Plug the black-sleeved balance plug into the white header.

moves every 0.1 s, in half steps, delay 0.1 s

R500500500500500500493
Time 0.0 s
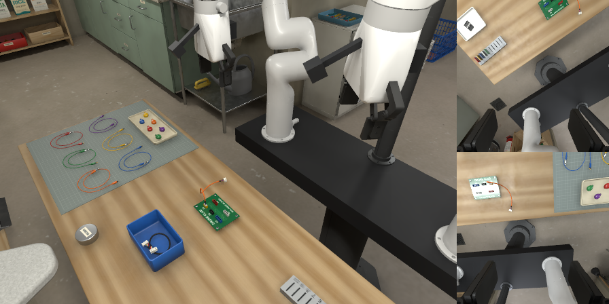C539 R490593436499600497447502585089e529552534 L553578363495600505493495600089e657545370

R495508484498496501500
R485522458497490505484
R475538430493484508500
R472546415490480510487
R465550408489478511500
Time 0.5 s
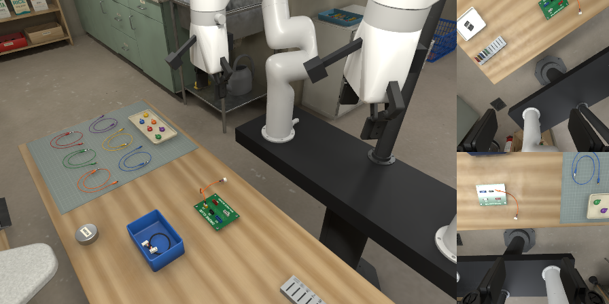C539 R487598426496600494440503580070e529550530 L553578363495600505493495600089e657545370

R466552405490478513487e493482437
R464552403489478511500
R466550402487478513488
R465550400487478513500
R466550402487478513488
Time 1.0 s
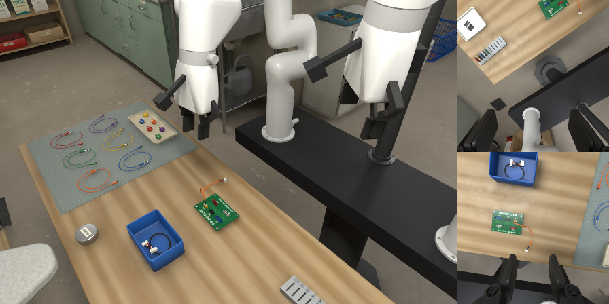C539 R478611402489598485426502567042e529546511 L553578363495600505493495600089e657545370

R464550403487478513500
R464548403487478513488
R466550402487478513500
R462548403486480514492
R466546415487482513500
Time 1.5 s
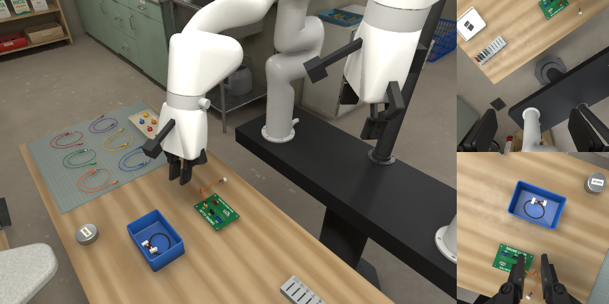C539 R470624378483595474414499551019e540547482 L553578363495600505493495600089e657545370

R473540427489484509500
R482526451492488506500
R490512477
hold
hold
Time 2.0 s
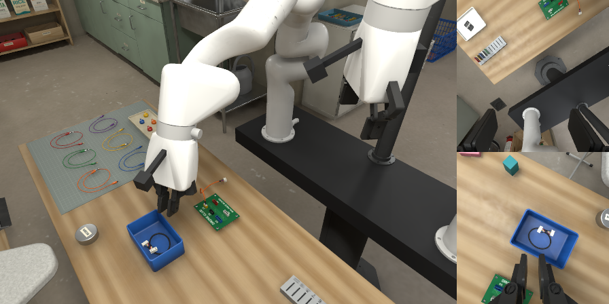C539 R465631365481592466410496542015e541553466 L553578363495600505493495600089e657545370

hold
R495504484512500493500
R489512470524498486500
R489522463534498481500
R489526473534498481500
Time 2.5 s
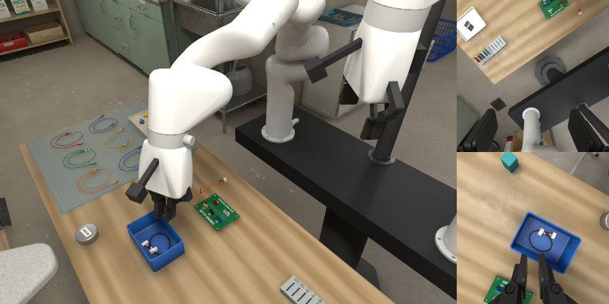C539 R463632361487596476409498541015e539557459 L553578363495600505493495600089e657545370

R490528477534500481500
R493536485532498482500
R498546494520498487500
R497552500508500494500
R498552501
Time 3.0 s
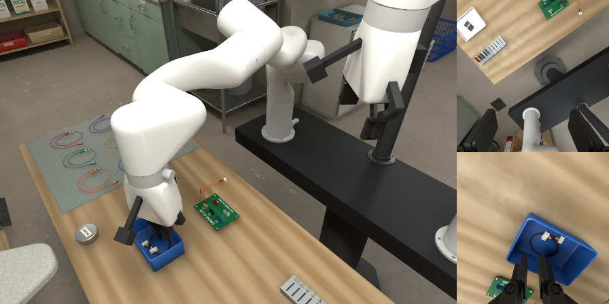C539 R462641357500600500409500540015e526576443 L553578363495600505493495600089e657545370

R502554499e511512489
R500544500
R502530499
R500520500
R500514500
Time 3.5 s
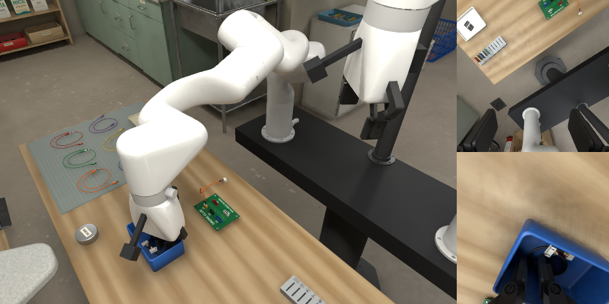C539 R462652357500600500409500541015e527579441 L553578363495600505493495600089e657545370

R502508499
hold
hold
R500504500500500500492
R500504500500500500492
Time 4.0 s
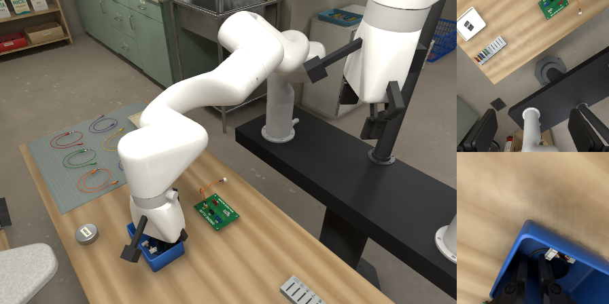C539 R462653357500600500409500541016e527579440 L553578363495600505493495600089e657545370

R500504500500500500493
R500504500500500500495
hold
hold
hold
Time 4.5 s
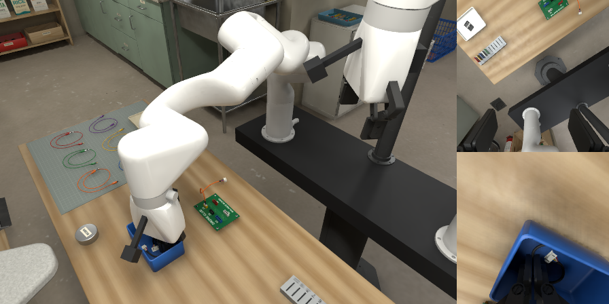C539 R462653357500600500409500541003e527579440 L553578363495600505493495600089e657545370

hold
R501478502495494504500 L492506499500502503497
R502450503488486507500 L480514498501506507492
R501414502481478512500 L470522498502510509500
R500402503480474513500 L465526497501512512495
R502402506480474516500 L462528497501512512500
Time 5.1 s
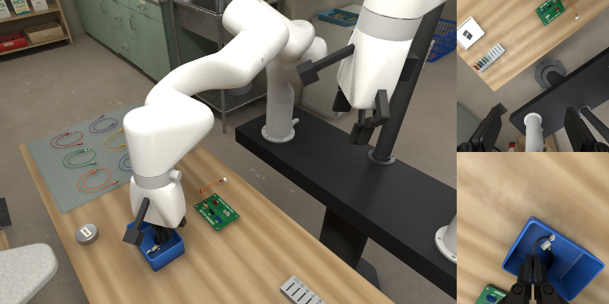C539 R462642357495599491405498530003e531572445 L548581363490599506498494600079e657545370

R501402507479474519500 L463528499501512512494
R502412506479474519500 L462528497503512513500
R503428508482474519500 L462530497503512513495
R505446509483474521500e522460557 L462528497501512514500
R507458509482474522500e519462559 L462526497500512513495
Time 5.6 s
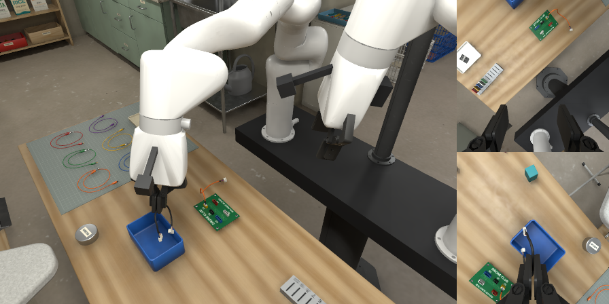C539 R462620359484594471401486509003e537557460 L539588362481598509509493599065e655545369

R506476513482474522500e511466560 L462528497500512513500
R505490516483476524500 L460528498503512513495
R508498517484478525500 L463528499503512513500
R512500516483478526500 L462528494503510513494
R509504518484478528500 L462528497501512514500
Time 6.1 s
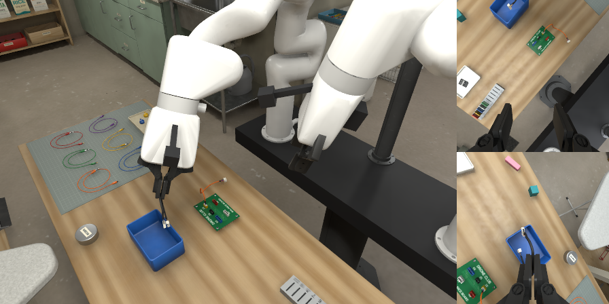C539 R464616363473584453407465491003e539549474 L529595362472595513521493598053e652544369

R506502518484478528500 L462526497501512514496
R511504514485478530500 L462528497501512512500
R510502515485480530500 L462528497501510512496
R508504517487482528500 L464526500501510512500
R507500515487484526500 L469522499501510512500
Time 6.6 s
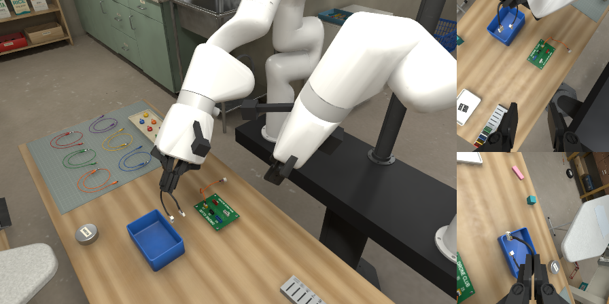C539 R467616367464568436422441481003e538546485 L519602361464592517531495595041e647544369

R506502511492490519500 L473518495502508509500
R501502507496496511500
hold
Re491500505
Re488500504
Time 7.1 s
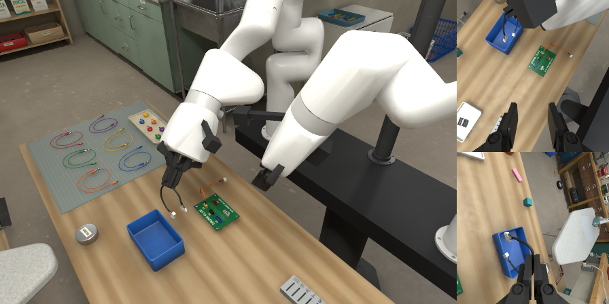C539 R468616369461561431430431479003e537545487 L515605361461590520536495593041e643544369

R497504502498500501500e486500508 L497504500500500503496
R508498507494492512500e486498511 L486512501499504506500
R510500513491486525500e486500508 L470522501502510509491
R510504520488484530500e487500503 L459530499502512509500
R520498515485484532500e488502494 L460528501501510512495
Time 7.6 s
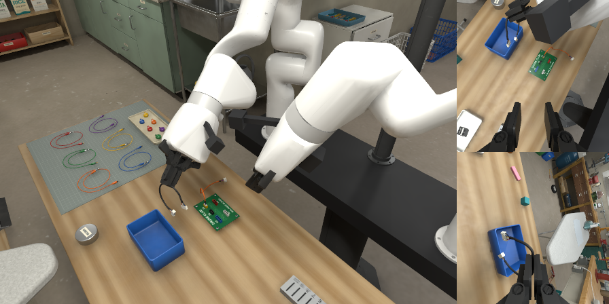C539 R467617372457554427440423479003e535545488 L511608361458588522540496592032e641544369

R515504516487486536500 L458526502501510512500
R503504523487490536500 L460528504501510512494
R509504521489490537500 L458528505502508509500
R510502523489492537500 L461524505502506509500
R507504522489494537500 L459526512501506507500
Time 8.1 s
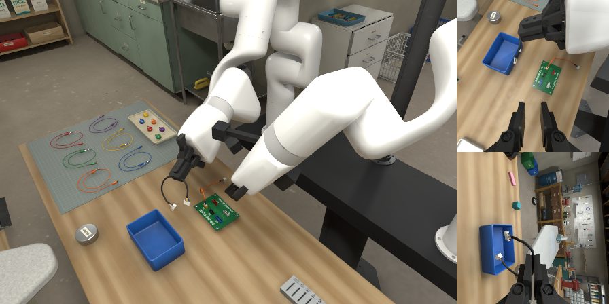C539 R471617376453532417468407482003e532547485 L500615362453584527547499588021e631545370

R509504524490494536500 L462526517
R508504519492496529500 L461522521
R504502515493498521500 L463520521
R502502506496500511500 L468520518
L479512512
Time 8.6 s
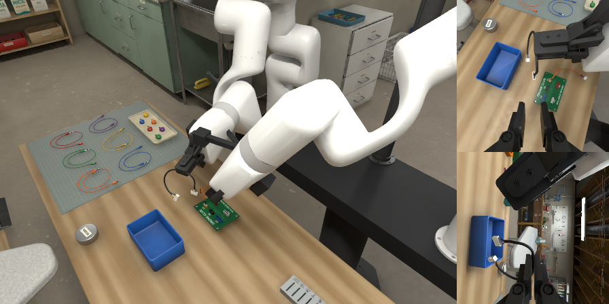C539 R473618381451515414492401488003e527550477 L491621366452583528550500587021e621547372

L488504504
hold
hold
hold
hold
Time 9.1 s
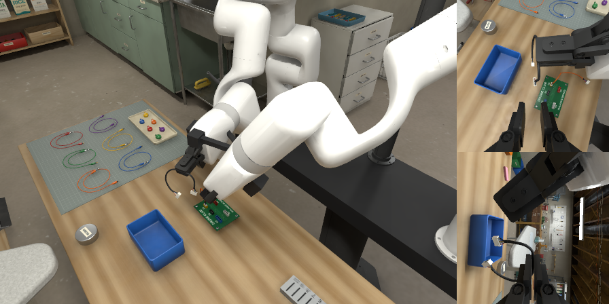C539 R473618381451514414493401488003e526550476 L489622367451583528549500587021e618549372

hold
hold
hold
hold
hold
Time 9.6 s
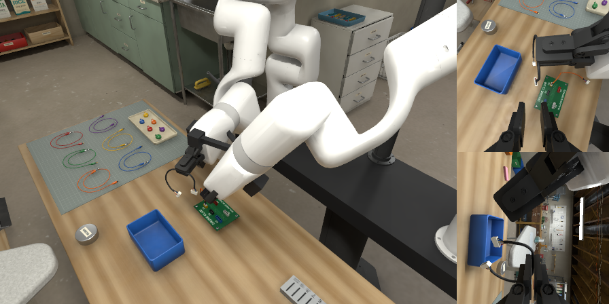C539 R473618381451514414493401488003e526550476 L489622367451583528549500587021e618548372

L490508513498494504500
L480514526496488508500
L469520538496486508500
L462516530496486508500
L465510517497488505500
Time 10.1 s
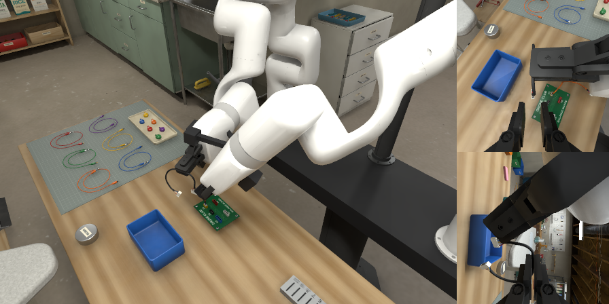C539 R473618381451514414493401488003e526550476 L484625372445581522543504590021e617549374

L478506515498492504500
L488500504
hold
hold
L500500500500500500479
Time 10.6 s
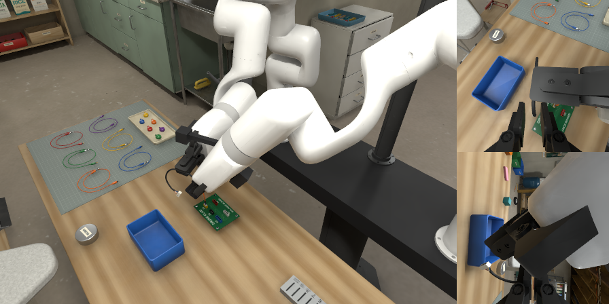C539 R473618381451514414493401488003e526550476 L480626374443580519538506592021e613551376

hold
hold
hold
hold
hold
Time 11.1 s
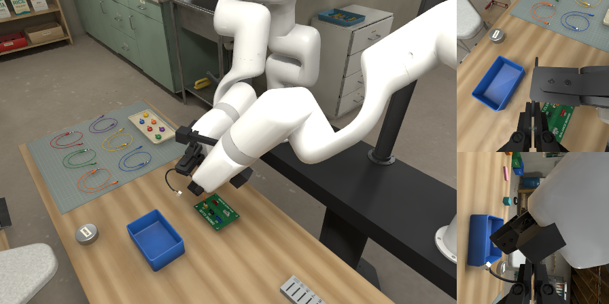C539 R473618381451514414493401488003e526550476 L480626374443580519538506592003e613551376

hold
hold
R500500500500500500512
hold
hold
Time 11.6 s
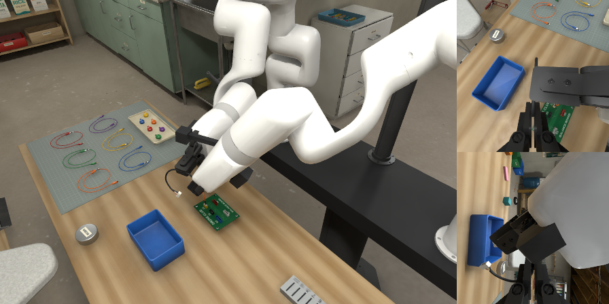C539 R473618381451514414493401488008e526550476 L480626374443580519538506592003e613551376

hold
R502498506
R505496519
R510502533503500500500 L504506502499504498500
R517514540509502495500 L508514501498512497500
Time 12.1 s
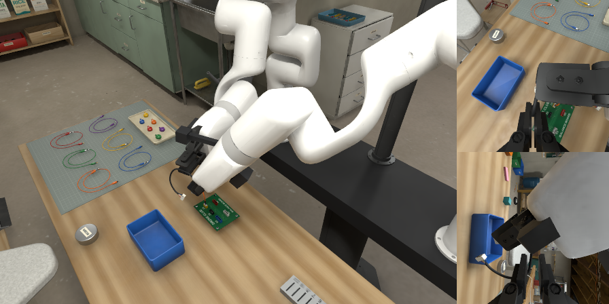C539 R474617383451514414493401488015e527550477 L480626374443580519538506592003e613551376

R522524541517500492500 L516526500498522494500
R527530537520500490500 L524536501499530493500
R524540537523500487500 L528542503500536490500
R528544532526498485500 L530542502500536487500
R525544531526498485500 L526540500499536488500
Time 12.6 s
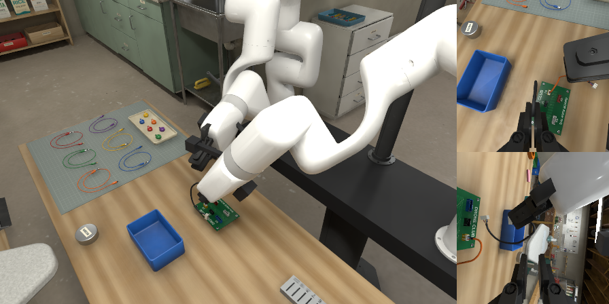C539 R480625393452531418485405473015e534546487 L485634375453583529559504581003e612551374

R525542531526498485500 L527540502500536490500
R524540530524498486500 L524540501500532490500e480512498
R517530522520498490500 L518528501499524493500
R512520516512500493500 L510514500499514496500
L506508498
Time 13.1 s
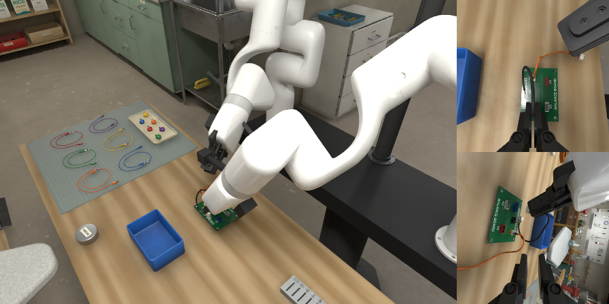C539 R485634400458551425475414455015e541544498 L491643375469587539578500563003e607554372

R503502500
hold
hold
hold
hold
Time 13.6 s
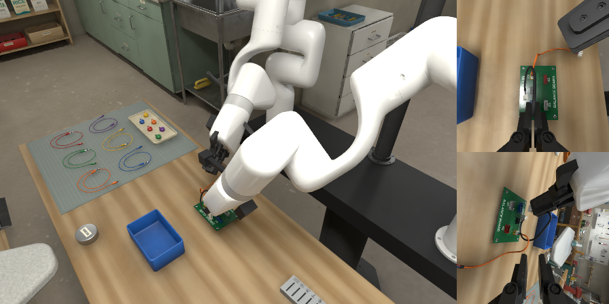C539 R486635400458553426474415454015e542544499 L491643375470587539579499562003e607554372

hold
R499498498
hold
hold
hold
